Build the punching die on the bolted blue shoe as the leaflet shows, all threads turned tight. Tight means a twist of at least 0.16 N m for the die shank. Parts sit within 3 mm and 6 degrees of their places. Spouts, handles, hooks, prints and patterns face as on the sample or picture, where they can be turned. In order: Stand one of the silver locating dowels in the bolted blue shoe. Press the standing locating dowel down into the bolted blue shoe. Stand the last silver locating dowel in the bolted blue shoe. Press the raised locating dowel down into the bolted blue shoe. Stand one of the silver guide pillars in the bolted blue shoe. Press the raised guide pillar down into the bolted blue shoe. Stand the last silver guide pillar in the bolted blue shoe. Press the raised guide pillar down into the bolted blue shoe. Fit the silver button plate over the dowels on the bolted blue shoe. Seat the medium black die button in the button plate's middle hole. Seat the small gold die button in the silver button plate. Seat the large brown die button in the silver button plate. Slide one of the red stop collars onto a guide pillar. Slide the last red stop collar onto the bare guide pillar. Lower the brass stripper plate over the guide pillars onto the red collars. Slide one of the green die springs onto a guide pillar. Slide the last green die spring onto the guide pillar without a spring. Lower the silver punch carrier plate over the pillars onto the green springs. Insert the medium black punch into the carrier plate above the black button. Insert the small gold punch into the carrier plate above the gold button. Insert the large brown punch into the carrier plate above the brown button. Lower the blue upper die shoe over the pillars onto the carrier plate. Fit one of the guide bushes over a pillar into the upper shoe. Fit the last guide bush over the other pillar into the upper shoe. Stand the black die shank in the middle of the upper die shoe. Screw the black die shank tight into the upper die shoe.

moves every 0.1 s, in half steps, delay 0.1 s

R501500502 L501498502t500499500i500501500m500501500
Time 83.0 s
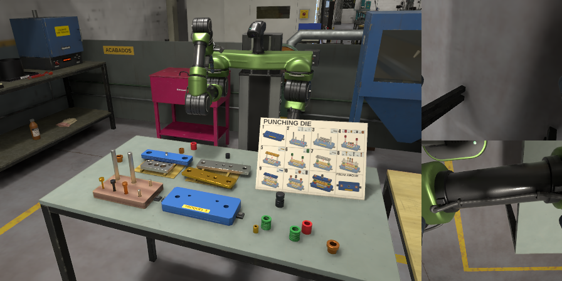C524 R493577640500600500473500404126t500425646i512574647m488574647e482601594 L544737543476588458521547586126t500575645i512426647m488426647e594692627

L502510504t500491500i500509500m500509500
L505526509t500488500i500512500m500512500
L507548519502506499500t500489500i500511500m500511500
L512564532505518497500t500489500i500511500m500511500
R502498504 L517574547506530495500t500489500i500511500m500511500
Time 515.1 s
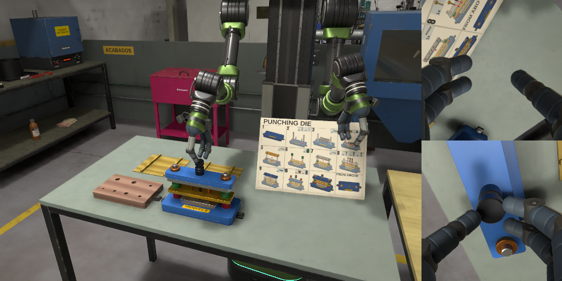C524 R490611479500600501547499588020t500481645i512519646m488518646e514580575 L614602490500600500527500404037t500527646i512473647m488473647e623601573

hold
hold
hold
R500506504
R500514504500506500500
R500516504500540500500
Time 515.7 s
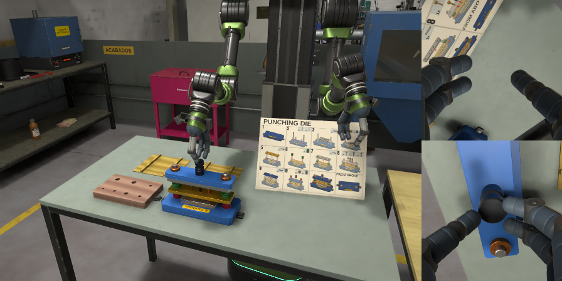C524 R489611478500600501540499592020t500481645i512519646m488518646e513580575 L614602490500600500527500404037t500527646i512473647m488473647e623601573

R499510503500578500500
R500504504500608500500
R498504505500622500500
R498504505500628500500
R498502505501630502500
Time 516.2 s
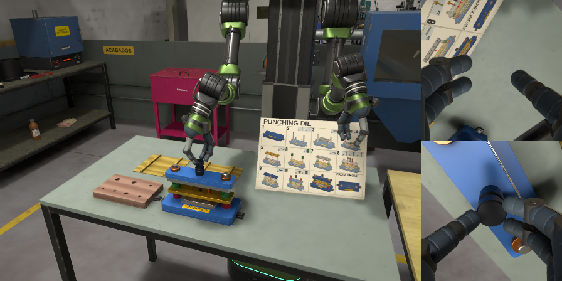C524 R489612479501600501579499561021t500480645i512519646m488518646e516578572 L615602490500600500527500404037t500527646i512473647m488473647e623601573

R498502505501630502500t500501501
R498502505501630502500
R499502507501630502500
R502502508503624501500
R500494509503590501500
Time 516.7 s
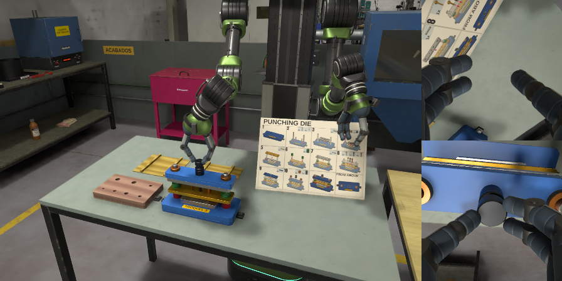C524 R489612479501600499597499475021t500481646i512519646m488518646e517565560 L614602490500600500527500404037t500527646i512473647m488473647e623601573

R499488507503544501500
R500488504502480499500t500501500
R502490504502428499500
R500494504500392500500
R500496504500378500500
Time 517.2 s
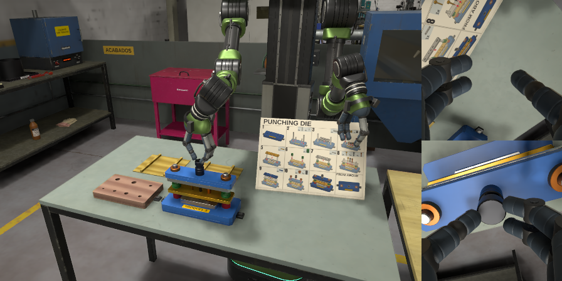C524 R489611479501600500589499454020t500481646i512519646m488518646e516560557 L614602490500600500527500404037t500527646i512473647m488473647e623601573

R497496504498374501500
R497498504498372501500
R496498502498372501500
R498498501498372501500
R499498503498372501500
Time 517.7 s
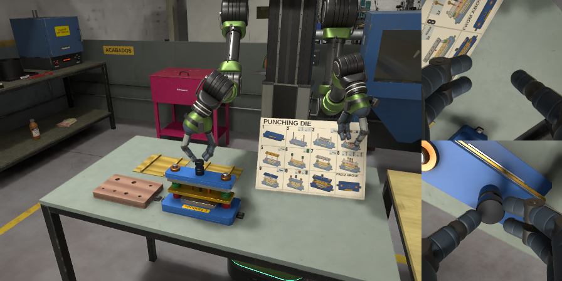C524 R489611479501600501592498540020t500481646i512519646m488518646e517575569 L614602490500600500527500404037t500527646i512473647m488473647e623601573

R499498503498380501500
R499506503498414501500
R498512501498458501500
R499514503498522501500
R499510503500574500500
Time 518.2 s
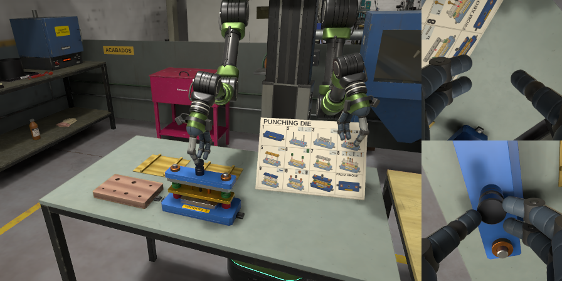C524 R489612479500600501543499591020t500481646i512519646m488518646e514580575 L614602490500600500527500404037t500527646i512473647m488473647e623601573

R500506504500608500500t500499499
R498504505500624500500
R498504505501628502500i500499501
R498502505501630502500
R498502505501630502500
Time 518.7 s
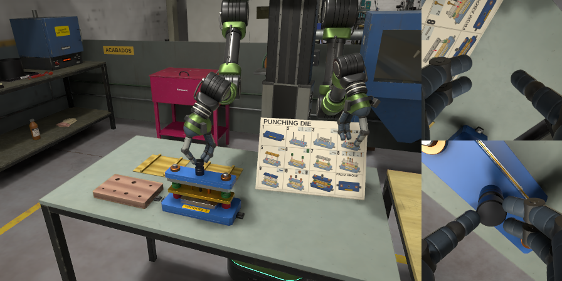C524 R489613479501600500589499546021t500480645i512519646m488518646e517576570 L615602490500600500527500404037t500527646i512473647m488473647e623601573

R499502507501632502500t500501501i500499500
R499502507501632502500t500502501
R499498507501624502500
R499488507503590501500t500505499i500499499
R499480507503544501500
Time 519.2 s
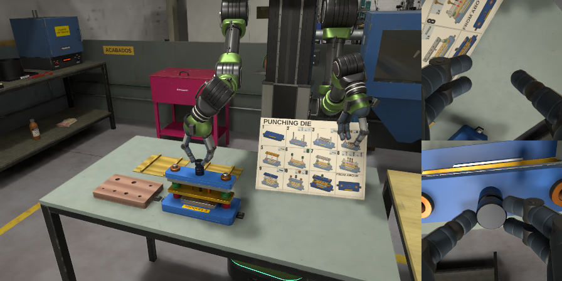C524 R489613479501600499591499458024t500478646i512519647m488518647e516562558 L614602490500600500527500404037t500527646i512473647m488473647e623601573

R500480504503478501500t500506499i500498499
R500488504500426500500t500505499
R499494503500392500500t500501500i500500501
R497498504500378500500t500498500i500501500
R497498504499374503500
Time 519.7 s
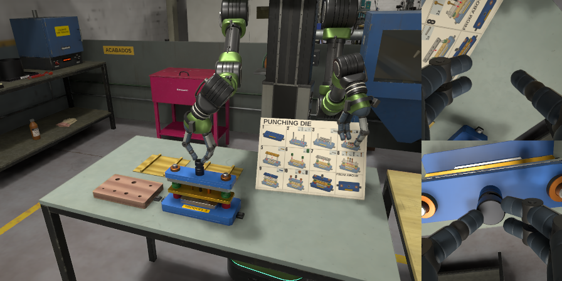C524 R490611479501600500595499470017t500483645i512517647m488518646e516564559 L615602490500600500527500404037t500527646i512473647m488473647e623601573

R497498504498372501500
R499498503498372501500
R499498503498372501500 L499498503
R499498503498372501500
R498498501498380501500
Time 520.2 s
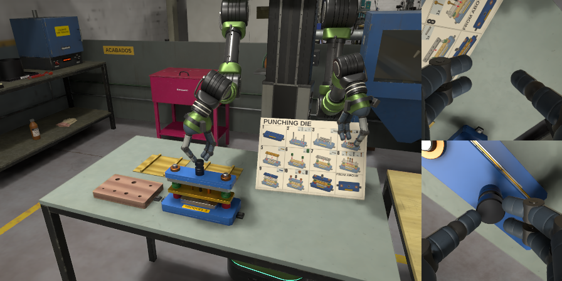C524 R489611479501600501588498548020t500481645i512518646m488518646e516577571 L614602490500600500527500404037t500527646i512473647m488473647e623601573

R498496501496414502500
R498498501496452502500
hold
hold
hold
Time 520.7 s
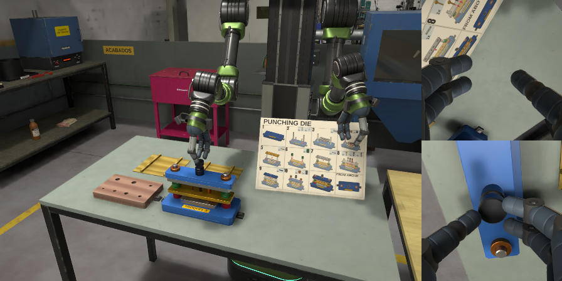C524 R489611478500600500540500592020t500481645i512518646m488518646e514580576 L614602490500600500527500404037t500527646i512473647m488473647e623601573

hold
R499506503
R500514504500506500500
R500514504502540499500
R500508504502578499500
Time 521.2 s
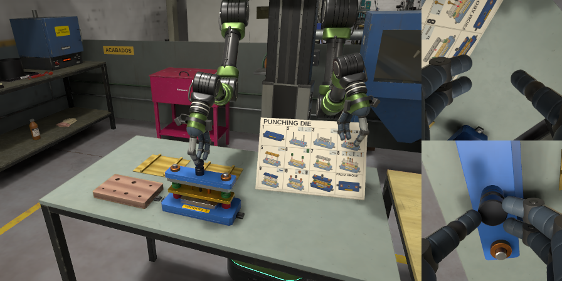C524 R489612479500600500542500591020t500481645i512518646m488518646e514581576 L614602490500600500527500404037t500527646i512473647m488473647e623601573

R500504504500610500500
R498504505500624500500
R498504505500628500500
R497502506501630502500i500499500
R499500507501630502500
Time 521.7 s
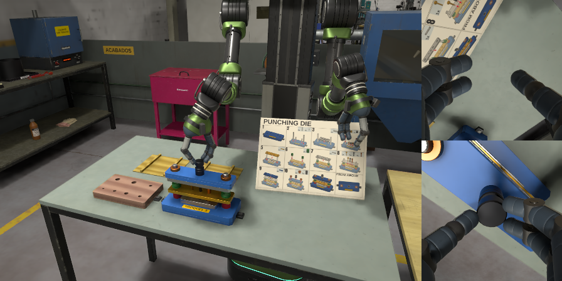C524 R489613479502600500593498537023t500479646i512519646m488518646e517576570 L614602490500600500527500404037t500527646i512473647m488473647e623601573

R500498504501630502500t500503499
R500498504501630502500t500504499
R500496504501622502500t500505499
R499488507501588502500
R499480507501542502500t500506499i500499500
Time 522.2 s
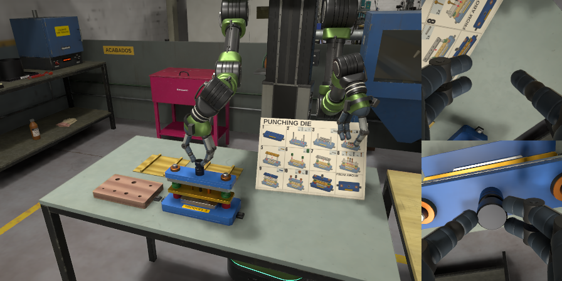C524 R489613479501600499587499451023t500478646i512519647m488519647e516561558 L614602490500600500527500404037t500527646i512473647m488473647e623601573

R500482504502478499500m500498500
R501488502500426500500t500505499
R499496503500392500500t500500499
R499496503500378500500t500498500m500501500
R497498504501374502500t500497501m500501500
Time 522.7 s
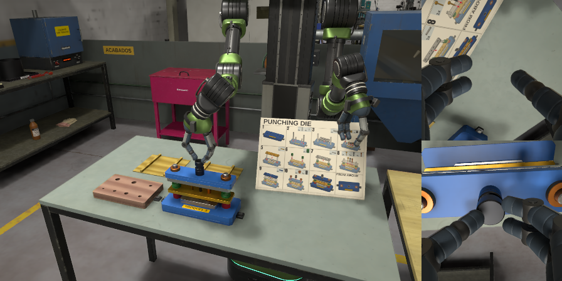C524 R490611479501600500598499478017t500484645i512518647m488517647e517564559 L615602490500600500527500404037t500527646i512473647m488473647e623601573

R498498501499372503500t500498501
R496498502498372501500
R499498503498372501500
R499498503498372501500
R499498503498380501500
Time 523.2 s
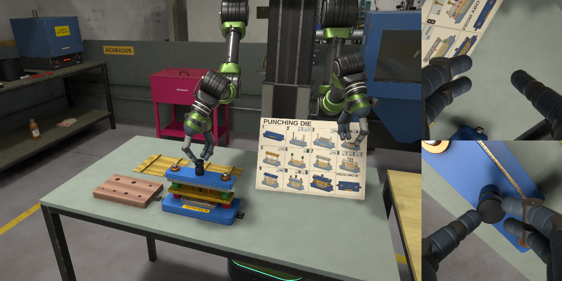C524 R490611479501600501577498563020t500481646i512518647m488518647e516577571 L614602490500600500527500404037t500527646i512473647m488473647e623601573

R496496502496414502500
R498498501497452499500
hold
hold
hold
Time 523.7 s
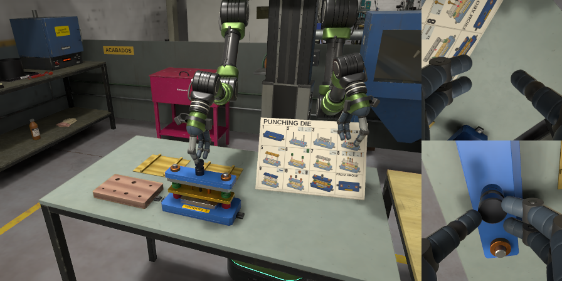C524 R489611478500600501540499592020t500481646i512518647m488518647e513580576 L614602490500600500527500404037t500527646i512473647m488473647e623601573

hold
Rt500493500i500507500m500506500
hold
hold
Ri500502500
hold
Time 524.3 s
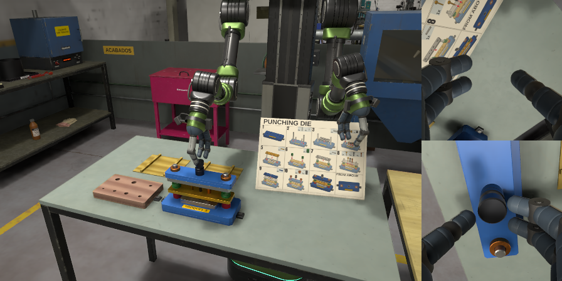C524 R489611479501600501540499592031t500475646i512524647m488523647e513580576 L614602490500600500527500404037t500527646i512473647m488473647e623601573

hold
R499500503
R499504503
R499510503
R501516502
R501518502
R501518502
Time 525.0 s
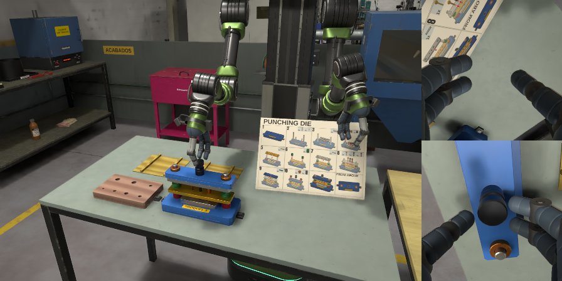C524 R489612478501600501540499592033t500474646i512524647m488524647e513580576 L614602490500600500527500404037t500527646i512473647m488473647e623601573

R499514503
hold
R499502503
hold
hold
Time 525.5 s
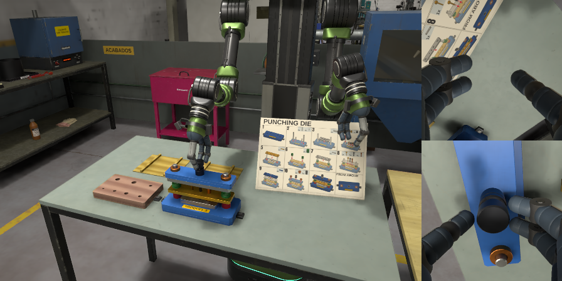C524 R489615478501600501540499592033t500474646i512524647m488524647e514581576 L614602490500600500527500404037t500527646i512473647m488473647e623601573

Rt500506500i500495500m500495500
hold
Rt500506500i500495500m500495500
Rt500501500i500495500m500494500
Ri500500499m500494500
Rt500513495i500491497m500491497
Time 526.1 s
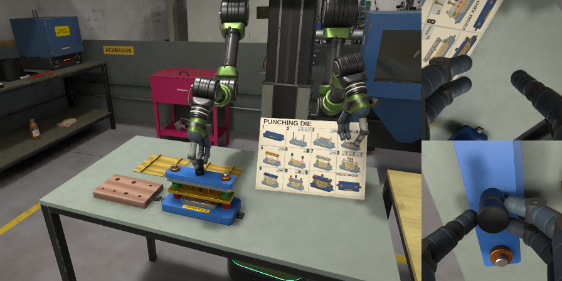C524 R489615478501600501540499592024t500478646i512520647m488519647e514581576 L614602490500600500527500404037t500527646i512473647m488473647e623601573

Rt500525489i500482493m500483493
Rt500527487i500480492m500482491
Rt500523490i500483494m500484493
Rt500524489i500481493m500482493
Rt500526487i500479491m500480491
Rt500529485i500476490m500478490
R500496504498508501500t500530484i500475490m500477490
R500496504498522501500
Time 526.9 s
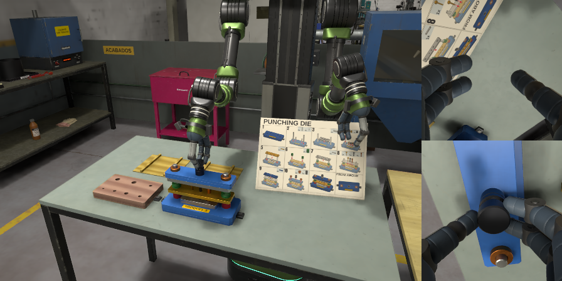C524 R489616478501600501540499592020t500481645i512519646m488518646e514581576 L614602490500600500527500404037t500527646i512473647m488473647e623601573

R500496504498536501500m500477489
R499496503500546500500
R499496503500540500500
R499496503500526500500
hold
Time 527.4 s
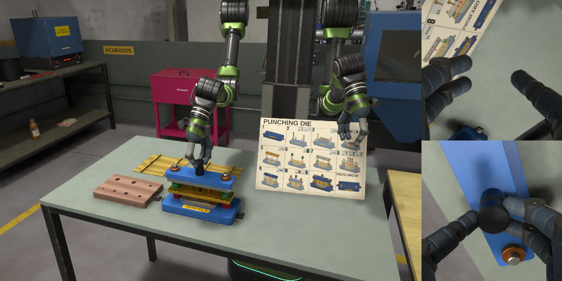C524 R489616478501600501559499581019t500481645i512519646m488517646e515580575 L614602490500600500527500404037t500527646i512473647m488473647e623601573

hold
hold
R500496504
R500496504498504501500
R500496504500510500500
R500496504500518500500
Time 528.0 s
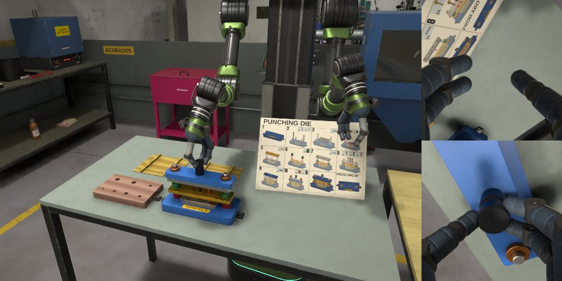C524 R489616478501600501563499578019t500482645i512519646m488517646e515580575 L614602490500600500527500404037t500527646i512473647m488473647e623601573

R500496504500516500500
hold
hold
hold
hold
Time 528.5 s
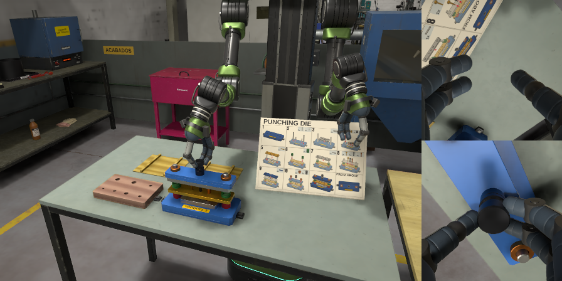C524 R489616478501600501569499573019t500481645i512519646m488517646e516579574 L614602490500600500527500404037t500527646i512473647m488473647e623601573

R500496504500510500500
R500496504498518501500
R500496504498518501500
hold
hold
R500496504500502500500
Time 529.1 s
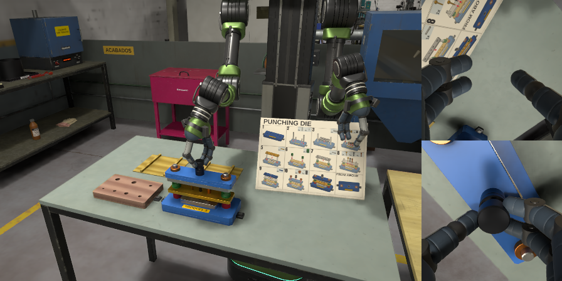C524 R489616478500600500574500567019t500481645i512519646m488517646e516579574 L614602490500600500527500404037t500527646i512473647m488473647e623601573

hold
hold
R500496504500510500500
R500496504500518500500
R500496504500518500500
hold
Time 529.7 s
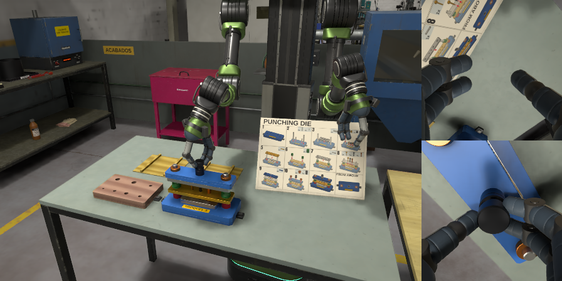C524 R489616478500600501577499564019t500481645i512519646m488517646e516579573 L614602490500600500527500404037t500527646i512473647m488473647e623601573

hold
hold
R500496504498502501500
hold
hold
R500496504500510500500
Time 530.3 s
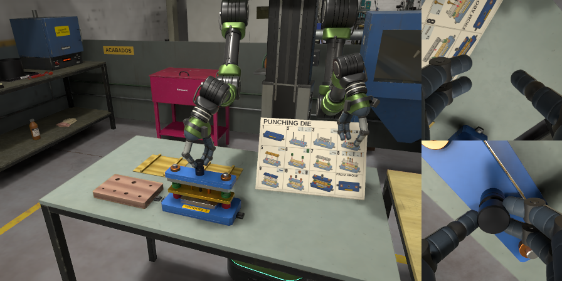C524 R489616478500600501579499561019t500481645i512519646m488517646e516578573 L614602490500600500527500404037t500527646i512473647m488473647e623601573

R500496504500518500500
R500496504500518500500
hold
hold
hold
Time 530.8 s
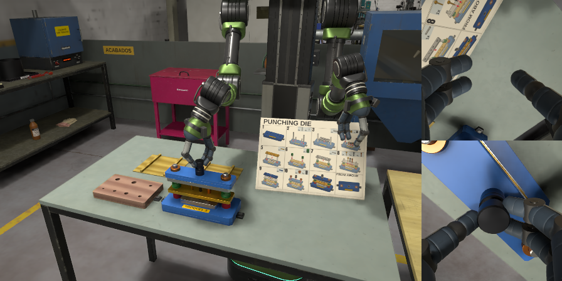C524 R489616478501600501583499556019t500481645i512518646m488517646e516578572 L614602490500600500527500404037t500527646i512473647m488473647e623601573

hold
R501496506498502501500
R500498509498500501500
R500500513
R501500515500502500500
hold
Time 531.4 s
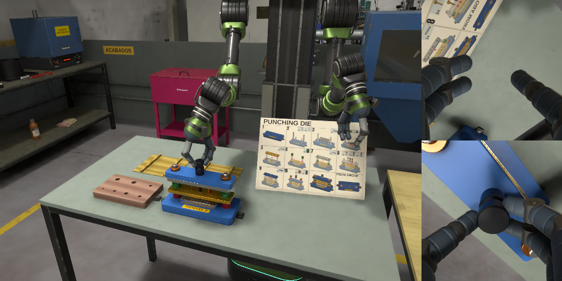C524 R489616479500600500582500557019t500481645i512518646m488517646e517578573 L614602489500600500527500404037t500527646i512473647m488473647e623601573

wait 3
Rt500523490i500481493m500483493
R500498504500502500500t500508497i500493498m500494498
R502498504500500500500t500499500i500501500m500501500
R503498501t500498500i500502500m500502500
Rt500498500i500503500m500503500
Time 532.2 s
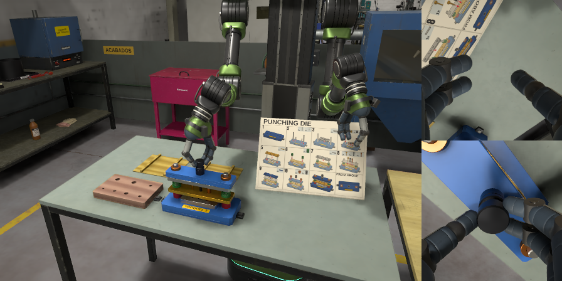C524 R489615479500600500583500556022t500480645i512519646m488518646e517579573 L614602490500600500527500404037t500527646i512473647m488473647e623601573

Rt500497500i500504500m500504500
Rt500492500i500509500m500509500
Rt500490500
Rt500494500i500505500m500506500
Rt500498500
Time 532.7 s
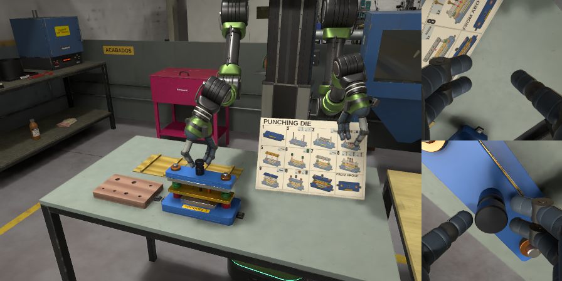C524 R490615479500600500583500556038t500471645i512527646m488526646e517578573 L614602490500600500527500404037t500527646i512473647m488473647e623601573

Rt500501500
Rm500501500
R499488503 L491494509t500508500i500493500m500492500
R500466504 L476488524t500516500i500484500m500484500
R489450517500502500500 L453482540500504500500t500521500i500479500m500479500
R470446543500506500500 L429482555500510500500
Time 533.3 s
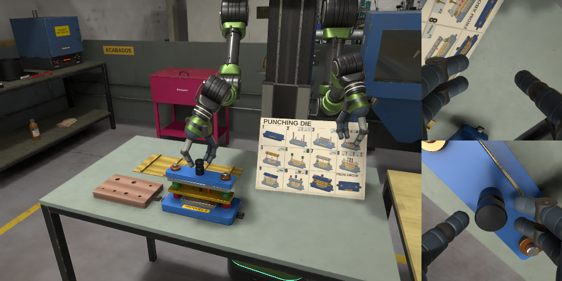C524 R490614479500600500583500556042t500470645i512529646m488529646e517578573 L613601491500600500527500404050t500534646i512467647m488467647e623601573

R448454570500510500500 L408486566500514500500i500491499
R432464590500514500500 L392490570500518500500
R422472601500518500500 L379492567500518500500
R418480606502518499500 L374494561500520500500
R418486606502518499500 L369498552501520502500
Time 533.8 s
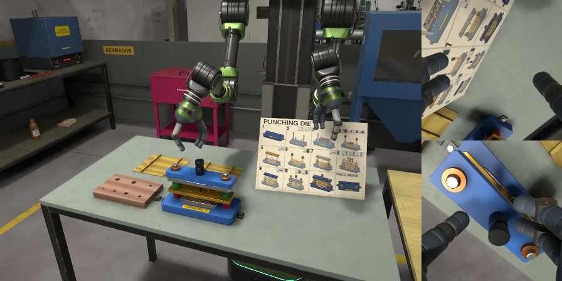C524 R480605492500600500586500550042t500470645i512529646m488529646e513583579 L595599503500600499518499402081t500549646i512451647m488452647e620601577

R419488605502518499500 L369500543501520502500
R419492605500520500500 L367500535501520502500
R420494607500520500500 L365502527501520502500
R420498607500518500500 L363502517501520502500
R422502606501518502500 L361504507501518502500
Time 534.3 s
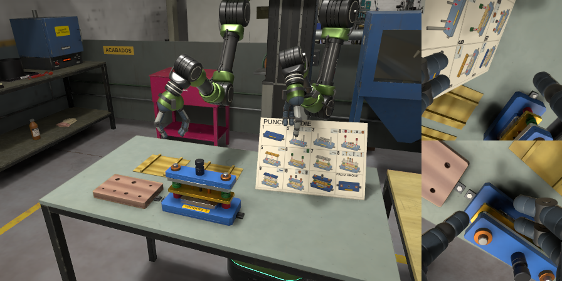C524 R463603513501600500592499538042t500470645i512529646m488529646e508589590 L568599511500600500503500400081t500549646i512451646m488452647e612600575

R427506599501518502500 L363504497500520500500
R436510585503516501500 L363506488501520502500
R451514566502512499500 L366506477501520502500
R466518547 L368508467501520502500
R480518531 L371508456499520503500
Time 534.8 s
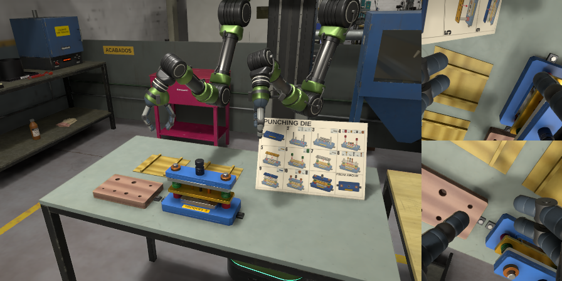C524 R448604532501600500596499527042t500470645i512529646m488529646e504593600 L539600510501600500489500401081t500549646i512451646m488452647e597595568

R493512517501502502500 L374510448499520503500
R499504507 L379510441499520503500
L384512432499518503500
L391512424499518503500
L397514418499518503500
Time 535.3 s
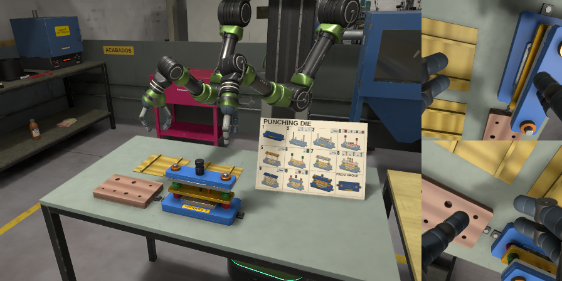C524 R445607536500600500597499525042t500470645i512529646m488529646e504594603 L512603499501600501476501403081t500549646i512451646m488452647e581585559

L407516417499518503500
L421516422499516503500
L441518434497512504500
L460518449
L477514465
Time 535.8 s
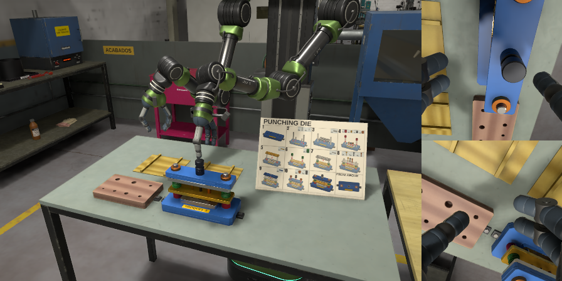C524 R445607536500600500597500525042t500470645i512529646m488529646e504594603 L493606484501600501464501407081t500549646i512451646m488452647e568570549

L492508480
hold
hold
L504500500500500500500
hold
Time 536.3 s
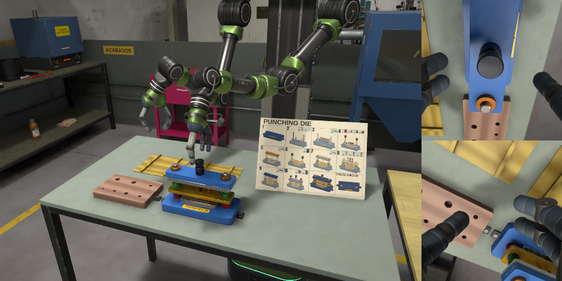C524 R445607536500600500597500525042t500470645i512529646m488529646e504594603 L489608479500600500463500407081t500549646i512451646m488452647e566566546

L504498503
hold
hold
R504498500
R506496499
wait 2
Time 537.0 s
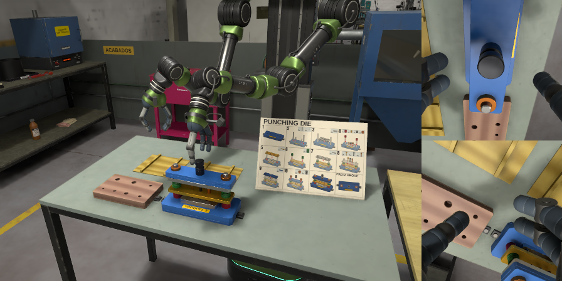C524 R446607536500600500597500525042t500470645i512529646m488529646e504594603 L490608479500600500463500407081t500549646i512451646m488452647e566566546

hold
hold
L503514501
L501532502
L502552504
L502562504
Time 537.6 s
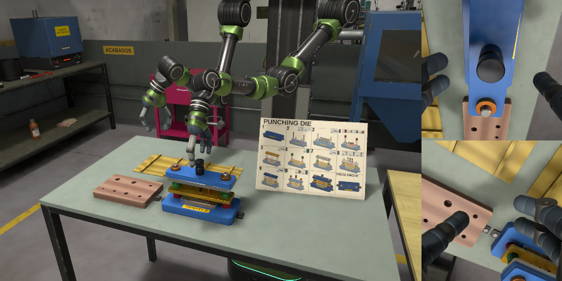C524 R446607536500600500597500525042t500470645i512529646m488529646e504594602 L489612479500600500463500407081t500549646i512451646m488452647e566566546

L504564503
L503556501
L503536501
L503518501
hold
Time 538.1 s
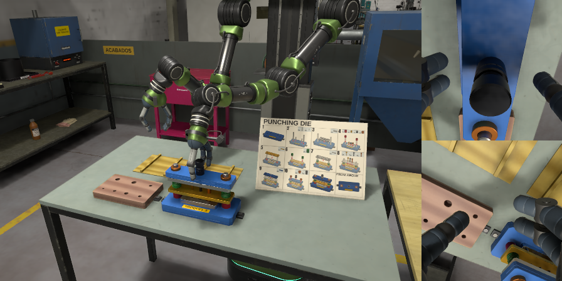C524 R446607536500600500597500525042t500470645i512529646m488529646e504594602 L489623479500600500463500407081t500549646i512451646m488452647e566567546

hold
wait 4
L505496502
hold
hold
hold
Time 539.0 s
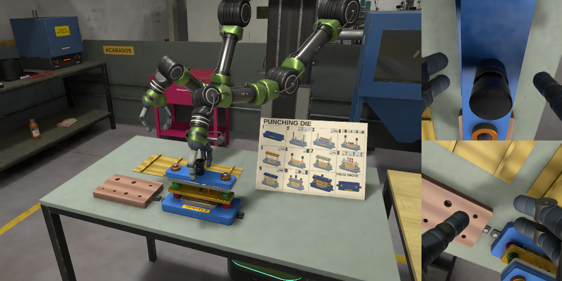C524 R446607536500600500597500525042t500470645i512529646m488529646e504594602 L489623479500600500463500407081t500549646i512451646m488452647e567567547

L503506501t500497500i500505500m500504500
L503514501t500496500m500505500
L504522503t500496500i500505500
L504522503t500496500i500505500m500505500
L504518503t500496500i500505500m500505500
L503512501t500496500i500505500m500505500
